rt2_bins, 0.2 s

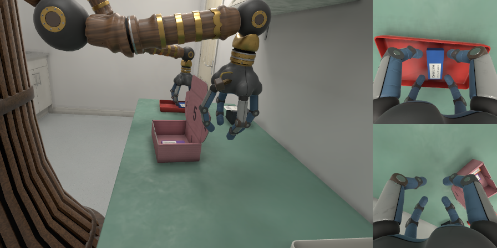R 690 -278 1043, -3 10 -99, -8 99 11, 64, tips 0 -42 179, 41 0 179, 0 41 179, -42 0 179. L 660 466 903, 0 -1 -100, 63 77 -1, 89, tips 0 54 179, 54 0 179, 0 -54 178, -54 0 179. Base. Camera 483 -849 1266, 15 92 -36, 99 -12 9

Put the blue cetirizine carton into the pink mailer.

0 128 128 128 128 128 128 172 128 128 128 128 128 128 128 128 128 128 128 128 128 128 118 128 128 128 138 128 128 128 128 128 128 128 128 128 128 128 128 128 128 128
